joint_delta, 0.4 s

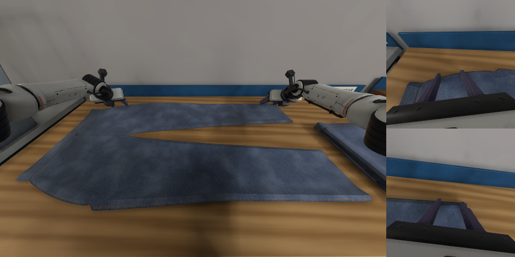R joints 92 30 -115 29 -69 30 2, 819 -431 25, 76 -6 -64, -7 -100 0, 62. L joints 98 30 -123 41 -90 36 38, 800 418 25, 69 20 -69, 27 -96 0, 61. Torso joints 209. Base. Head 0 40. Camera 155 0 388, 77 0 -64, 0 -100 0

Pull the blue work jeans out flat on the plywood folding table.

R491497504493503496494500 L494498499497498495503500 B500500500
